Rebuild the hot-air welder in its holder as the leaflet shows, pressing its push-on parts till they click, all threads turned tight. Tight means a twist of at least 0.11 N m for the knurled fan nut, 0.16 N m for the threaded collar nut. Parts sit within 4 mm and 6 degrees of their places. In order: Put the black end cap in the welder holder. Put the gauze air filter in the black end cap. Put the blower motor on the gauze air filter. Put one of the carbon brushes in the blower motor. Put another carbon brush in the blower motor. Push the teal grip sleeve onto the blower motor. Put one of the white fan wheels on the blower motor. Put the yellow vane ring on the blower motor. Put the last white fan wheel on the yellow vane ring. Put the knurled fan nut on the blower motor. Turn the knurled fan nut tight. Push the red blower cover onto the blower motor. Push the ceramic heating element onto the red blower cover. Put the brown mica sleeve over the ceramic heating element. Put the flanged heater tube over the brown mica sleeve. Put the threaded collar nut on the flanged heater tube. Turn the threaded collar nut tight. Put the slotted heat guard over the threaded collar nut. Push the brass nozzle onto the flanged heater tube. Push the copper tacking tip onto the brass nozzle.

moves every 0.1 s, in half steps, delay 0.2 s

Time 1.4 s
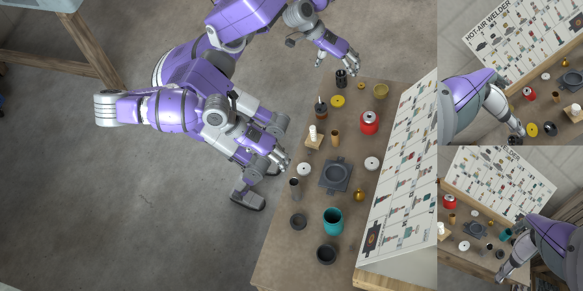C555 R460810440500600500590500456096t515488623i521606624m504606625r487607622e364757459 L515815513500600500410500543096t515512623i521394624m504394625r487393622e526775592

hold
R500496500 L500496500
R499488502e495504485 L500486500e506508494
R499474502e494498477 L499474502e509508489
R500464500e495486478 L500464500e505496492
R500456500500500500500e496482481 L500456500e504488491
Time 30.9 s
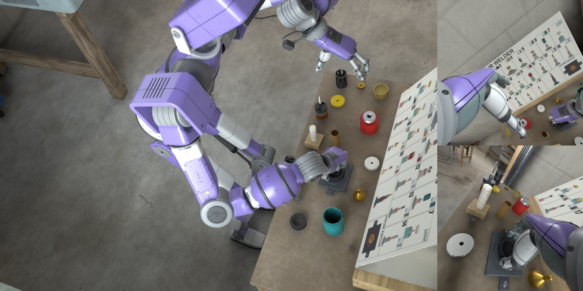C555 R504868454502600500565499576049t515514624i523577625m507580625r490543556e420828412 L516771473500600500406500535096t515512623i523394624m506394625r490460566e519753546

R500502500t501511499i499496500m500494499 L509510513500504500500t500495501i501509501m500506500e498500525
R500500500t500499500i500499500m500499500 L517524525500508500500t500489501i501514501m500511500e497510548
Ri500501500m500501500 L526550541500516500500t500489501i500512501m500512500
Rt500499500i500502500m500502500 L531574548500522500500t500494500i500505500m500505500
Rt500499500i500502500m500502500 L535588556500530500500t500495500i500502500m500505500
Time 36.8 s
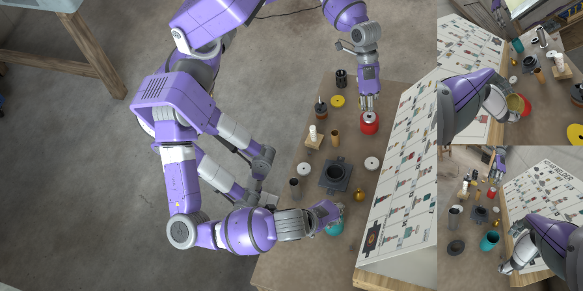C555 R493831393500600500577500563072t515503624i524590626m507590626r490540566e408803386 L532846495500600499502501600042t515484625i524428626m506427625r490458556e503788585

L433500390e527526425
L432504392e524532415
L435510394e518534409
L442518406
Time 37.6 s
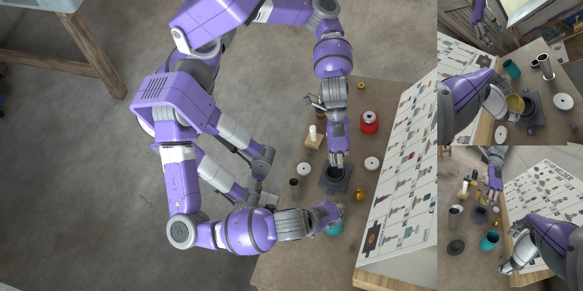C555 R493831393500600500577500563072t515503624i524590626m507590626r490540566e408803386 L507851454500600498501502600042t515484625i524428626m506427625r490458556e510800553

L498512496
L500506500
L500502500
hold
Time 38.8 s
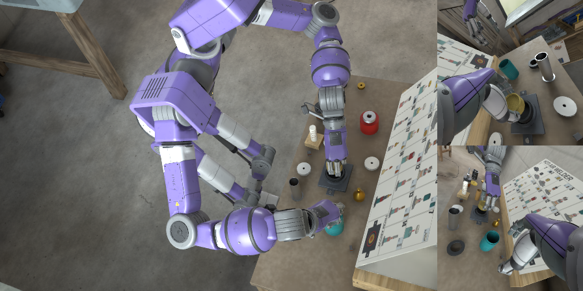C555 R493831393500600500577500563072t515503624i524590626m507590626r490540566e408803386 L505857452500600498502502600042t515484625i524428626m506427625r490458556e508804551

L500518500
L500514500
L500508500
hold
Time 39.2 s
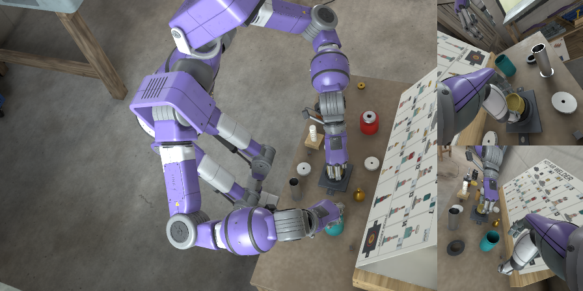C555 R493831393500600500577500563072t515503624i524590626m507590626r490540566e408803386 L505861452501600498502502600042t515484625i524428626m506427625r490458556e507805550

hold
L500508500
L500514500
L500514500
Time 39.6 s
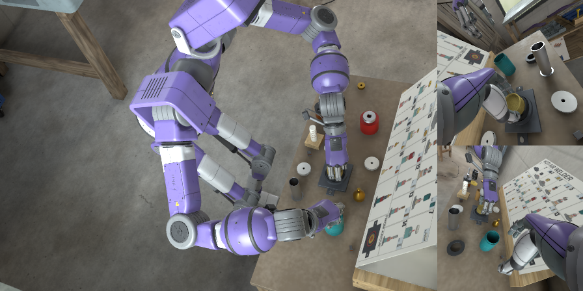C555 R493831393500600500577500563072t515503624i524590626m507590626r490540566e408803386 L506862452501600498502502600042t515484625i524428626m506427625r490458556e506806550

L500510500
hold
hold
Lt501488499i500505499m500506499r500499500
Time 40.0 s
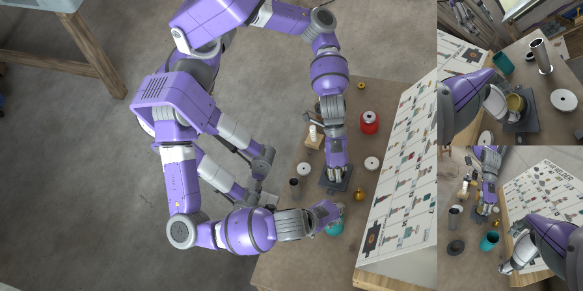C555 R493831393500600500577500563072t515503624i524590626m507590626r490540566e408803386 L506865452501600498502502600041t516484625i524428626m506428625r490458556e506807550

Lt500496500i500502500m500502500r500499500
Lt500501500i500499500m500499500r500501500
Lt500501500i500498500m500498500r500501500
Lt500501500i500498500m500497500
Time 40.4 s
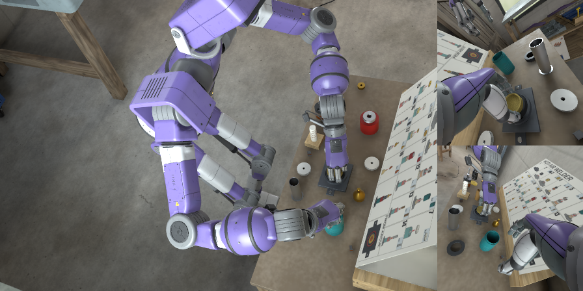C555 R493831393500600500577500563072t515503624i524590626m507590626r490540566e408803386 L505865452501600498502502600043t515486625i524428626m506427625r490457556e506807550

L500500500t500502500i500497500m500497500
L500484500t500505500i500493500m500492501r500500502
L500464507500502500500t500510499i500487500m500485500r500501505
L499444531500510500500t500513500i500484500m500483500r500502506e518464531
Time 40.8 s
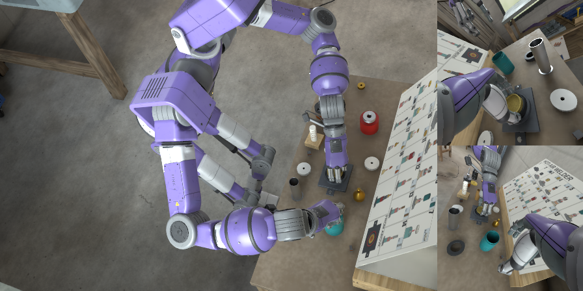C555 R493831393500600500577500563072t515503624i524590626m507590626r490540566e408803386 L505864452501600498502502600050t515488625i524424626m506423625r490458556e506806550

L497436557500516500500t500509500i500487500r500502506e519452555
L494440587500522500500t500504500r500501505
L490450608502530501500
L491460618501534503500r500500502
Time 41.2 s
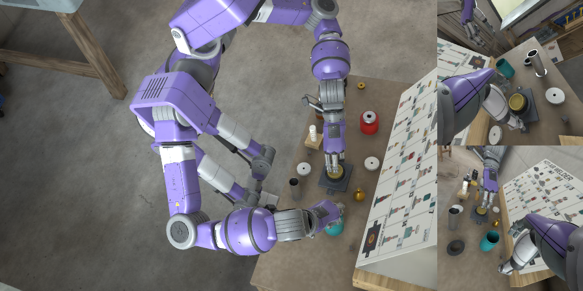C555 R493831393500600501577500563072t515503624i524590626m507590626r490540566e408803386 L505851463501600498512502599078t515500625i524407626m506407625r490460564e509797562

L491468621501534503500
L491474621501532503500
L491476621502532501500
L491478603502526501500
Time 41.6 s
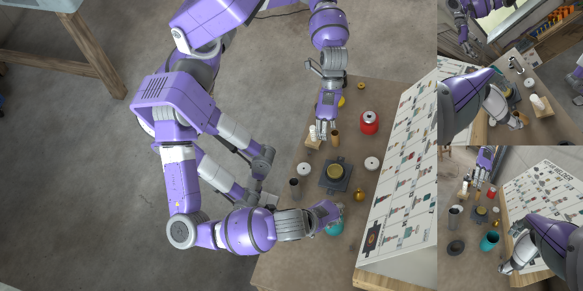C555 R493831393500600501577499563072t515503624i524590626m507590626r490540566e408803386 L503844489500600497536502593078t515500625i524407626m506407625r490460566e503787584

L493482586501520503500
L496488566501512503500
L497492546502508501500
L498496525
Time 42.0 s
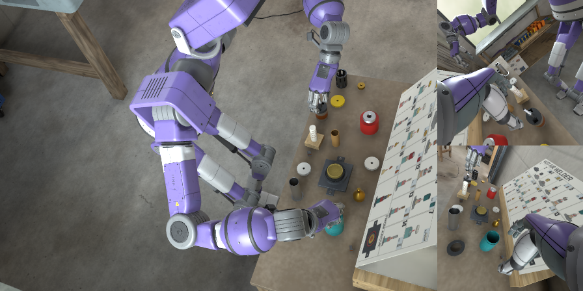C555 R493831393500600501577500563072t515503624i524590626m507590626r490540566e407803386 L501840508499600497549503587078t515500625i524407626m506407625r490460566e495780598

L500498512
hold
hold
hold
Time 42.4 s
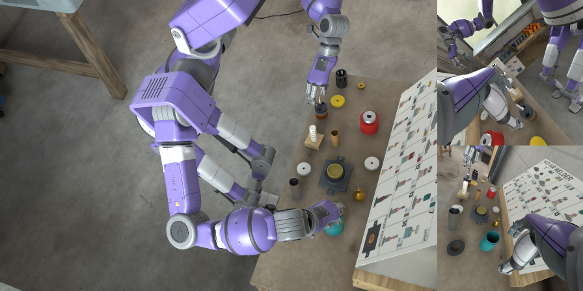C555 R493831393500600500577500563072t515503624i524590626m507590626r490540566e408803386 L501839512499600498551502586078t515500625i524407626m506407625r490460566e493778600

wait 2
L501520503t500495500i500503500m500505500
L501540503
L499558502m500505500e504516491
L498568499t500496500i500503500m500505500e506520487
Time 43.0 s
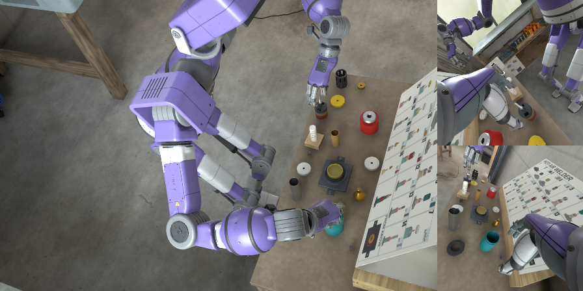C555 R493831393500600500577500563072t515503624i524590626m507590626r490540566e408803386 L501843512499600498551502586072t515496625i524409626m506410625r490460566e493780600

L499568497t500496500m500505500
L498564499500500500500t500496500i500503500m500505500
L498544499t499496500i500503500m500505500
L500526500t499496500i500503500m500505500
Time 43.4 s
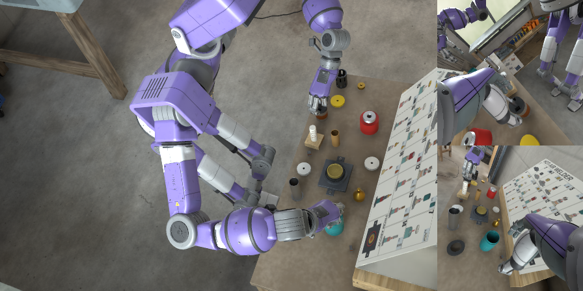C555 R493831393500600500577500563072t515503624i524590626m507590626r490540566e408803386 L501858512499600498551502586063t516492625i524412626m506416625r490460566e494785597

L500512500t500496500i500503500m500505500
Lt500496500i500504500m500505500
Lt500496500m500505500
Lt500496500i500504500m501505500
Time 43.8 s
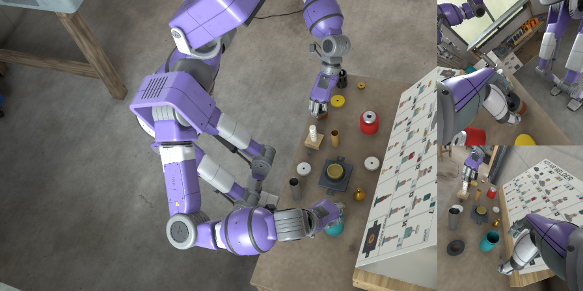C555 R493831393500600500577500563072t515503624i524590626m507590626r490540566e408803386 L501861512499600498551502586054t515487625i524416626m506422625r490460566e494787596

Lt500496500i500504500m501505500
Lt500496500i500504500m500505500
Lt500496500i500505500m500501500
Lt500496500i500505500
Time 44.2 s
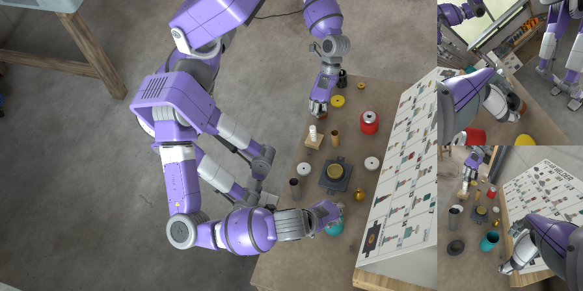C555 R493831393500600500577500563072t515503624i524590626m507590626r490540566e408803386 L501861512499600498551502586044t515483625i524421626m507427626r490460566e494787596

Lt500496500i500506500
Lt500501500i500506500
Lt500501500i500507500
Li500507500
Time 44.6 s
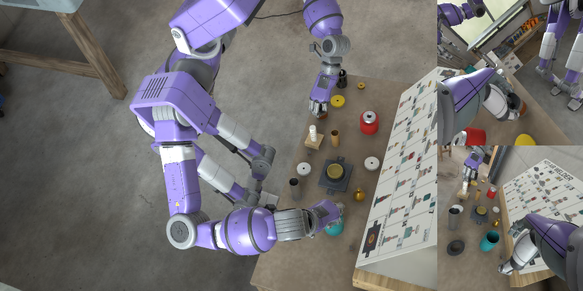C555 R493831393500600500577500563072t515503624i524590626m507590626r490540566e408803386 L501861512499600498551502586038t515480625i524427626m507427626r490460566e494786596

Lt501490498i499505498m500505498
Lt501481496i499508497m499508497r500500497
Lt501483497i499506498m500507498
Lt501483496i499508498m500507498
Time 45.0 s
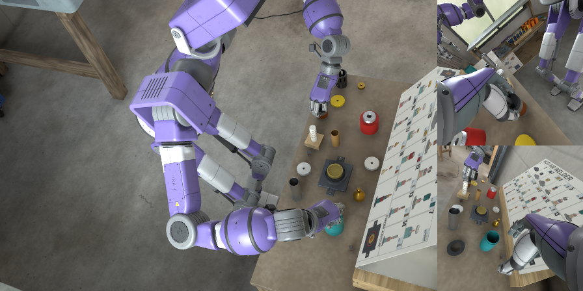C555 R493831393500600500577500563072t515503624i524590626m507590626r490540566e408803386 L501861512499600498551502586035t515480624i524430625m506429625r490460565e494787596

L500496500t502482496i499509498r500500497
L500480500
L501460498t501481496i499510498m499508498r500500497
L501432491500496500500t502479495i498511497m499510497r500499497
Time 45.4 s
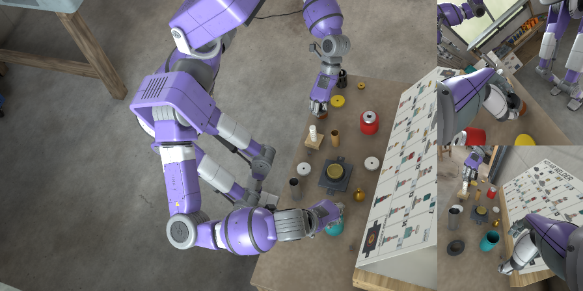C555 R493831393500600500577500563072t515503624i524590626m507590626r490540566e408803386 L501860512499600498551502586035t515479624i524430625m507429625r490460561e494786596

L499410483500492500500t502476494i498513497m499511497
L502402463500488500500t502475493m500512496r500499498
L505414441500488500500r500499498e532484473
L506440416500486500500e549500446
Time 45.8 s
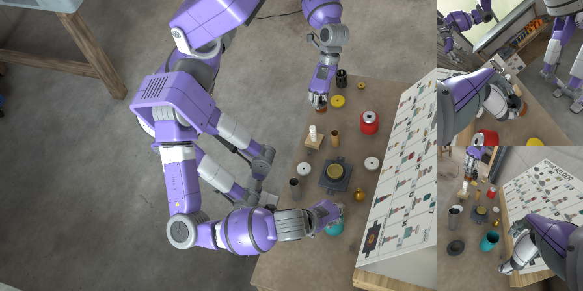C555 R493831393500600500577500563072t515503624i524590626m507590626r490540566e408803386 L501842508499600498546502589034t515478624i524430625m505429625r490459558e495781597

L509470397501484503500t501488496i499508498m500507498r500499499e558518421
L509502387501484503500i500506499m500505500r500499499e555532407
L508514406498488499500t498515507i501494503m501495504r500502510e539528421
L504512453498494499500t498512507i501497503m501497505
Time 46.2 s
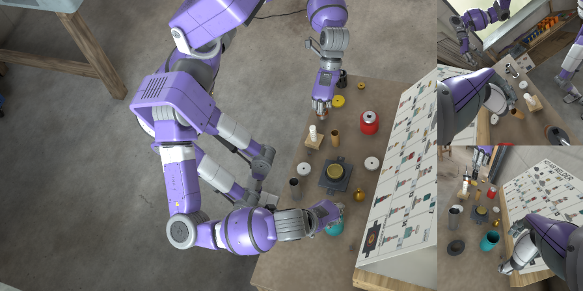C555 R493831393500600500577500563072t515503624i524590626m507590626r490540566e408803386 L503835486498600499536502593000t517453618i522444623m506443621r490458556e506784582

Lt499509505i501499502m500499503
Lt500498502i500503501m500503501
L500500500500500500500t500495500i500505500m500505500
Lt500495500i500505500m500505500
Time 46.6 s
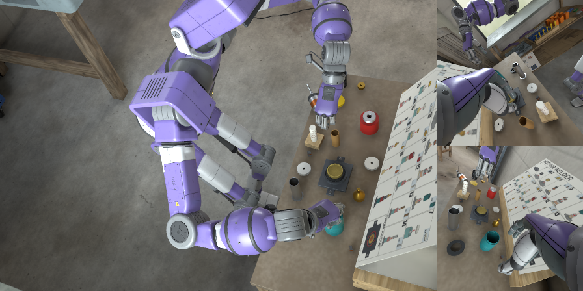C555 R493831393500600500577500563072t515503624i524590626m507590626r490540566e408803386 L503836481499600498534502594008t515464624i524442625m506441625r490460566e508785577

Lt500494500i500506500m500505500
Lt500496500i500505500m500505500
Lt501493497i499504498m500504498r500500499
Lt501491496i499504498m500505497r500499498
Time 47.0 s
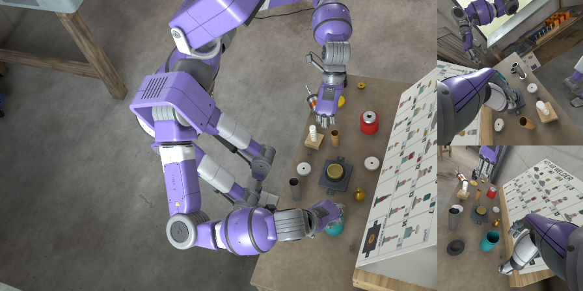C555 R493831393500600500577500563072t515503624i524590626m507590626r490540566e408803386 L503836480499600498534502594000t515458625i524447626m506447626r490460566e509785576

Lt500498499i500494501m499504497
Lt500518503i500476504m498512483
Lt498542503i495457502m499513465r500500501
Lt497548499i495457498m500506457
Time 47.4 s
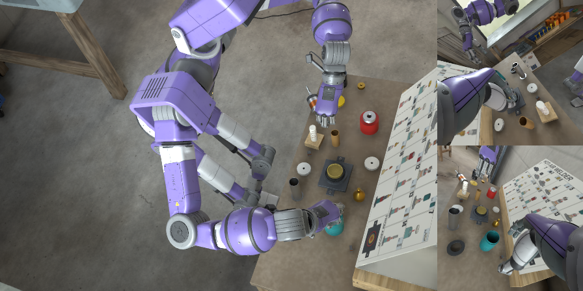C555 R493831393500600500577500563072t515503624i524590626m507590626r490540566e408803386 L503836480499600498534502594000t515460625i524441627m506452621r490459565e509785576

Lt501535497i493471495m501497468
Lt502521496i495485496m501497487
Lm501499496
Lm500499498
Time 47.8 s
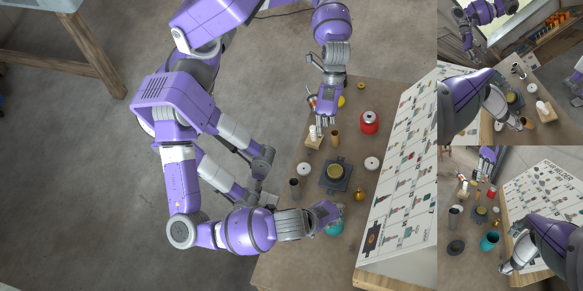C555 R493831393500600500577500563072t515503624i524590626m507590626r490540566e408803386 L503836480499600498534502594065t515507624i517397625m506457576r490459566e509785576

Lm500499498
hold
L499498502t500497501i500509502
L497496515499506497500t500492501i500514502
L494496532498512492500t500489501i500509501
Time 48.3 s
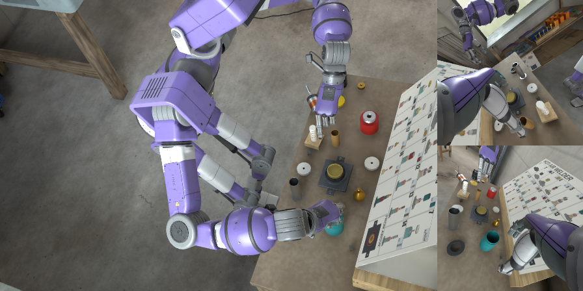C555 R493831393500600500577500563072t515503624i524590626m507590626r490540566e408803386 L503836480499600498534502594070t515512623i515396624m506457575r490459566e509785576

L488510552493520486500t500488500i500505500
L485524568490530479500t499496500i499504500
L483534575487538475500t499496500
L485538576486542474500t500492501i500508501m500500499
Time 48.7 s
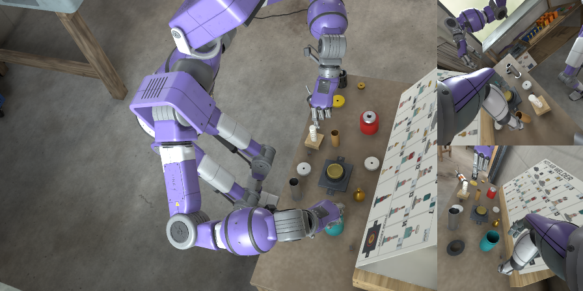C555 R493831393500600501577500563072t515503624i524590626m507590626r490540566e407803386 L501838491509599493548502588052t515499624i515407625m506457575r490459566e503784587

L486542574482542476500t500497500i500501500
L486540570479544477500t501493500i501507500m500500499
L488540571477544476500t500502499i500497499m500500501
L489540569475544479500
